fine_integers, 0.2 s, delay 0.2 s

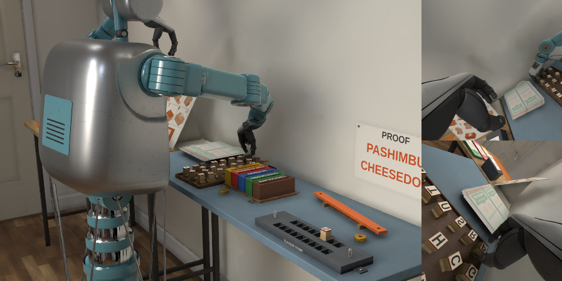R 624 30 57, 18 -2 -98, 11 99 0, 15, tips 15 26 125, 15 68 125, 6 43 74. L 412 250 429, 0 0 -100, -100 0 0, 39, tips 15 -19 124, 24 -74 125, 6 -74 125. Base. Camera -729 -1403 589, 61 75 -24, 77 -64 -3
62425,2991,5655,1695,29597,-132,1489,1478,2592,12455,1507,6816,12547,644,4347,7409,41153,25015,42913,22202,-22212,-8,3943,1513,-1948,12414,2369,-7392,12548,592,-7389,12528,0,0,0

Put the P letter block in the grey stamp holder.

62274,3161,3890,1696,29607,-117,819,1479,3192,12455,1508,6316,12547,639,4358,7431,41169,25007,42907,22201,-22213,-9,3937,1524,-1922,12415,2383,-7317,12564,589,-7411,12534,-7,-3,0
